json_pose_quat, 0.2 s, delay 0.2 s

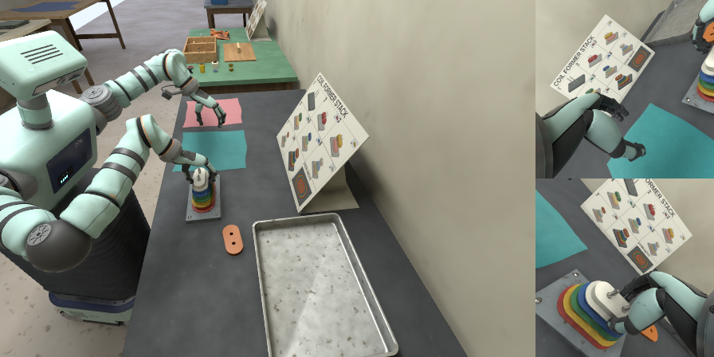R 572 -26 894, 2 0 -100, 97 24 2, 40, tips 12 14 104, 18 66 105, 3 67 106. L 551 192 951, 0 0 -100, -100 0 0, 52, tips 12 -7 104, 18 -71 106, 3 -71 105. Base. Camera 824 -557 1403, -8 74 -67, 99 11 0
{"right": {"position": [0.572, -0.026, 0.894], "rotation": [0.009, 0.616, 0.787, 0.005], "gripper": 0.040, "thumb": [0.012, 0.014, 0.104], "index": [0.018, 0.066, 0.105], "middle": [0.003, 0.067, 0.106]}, "left": {"position": [0.551, 0.192, 0.951], "rotation": [0.003, 0.707, -0.707, 0.000], "gripper": 0.052, "thumb": [0.012, -0.007, 0.104], "index": [0.018, -0.071, 0.106], "middle": [0.003, -0.071, 0.105]}, "base": [0.000, 0.000, 0.000]}

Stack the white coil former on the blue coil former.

{"right": {"position": [0.572, -0.026, 0.898], "gripper": 0.047, "thumb": [0.013, 0.009, 0.104], "index": [0.018, 0.069, 0.105], "middle": [0.003, 0.068, 0.106]}, "left": {"position": [0.550, 0.192, 0.957], "thumb": [0.013, -0.007, 0.104], "middle": [0.003, -0.071, 0.106]}}
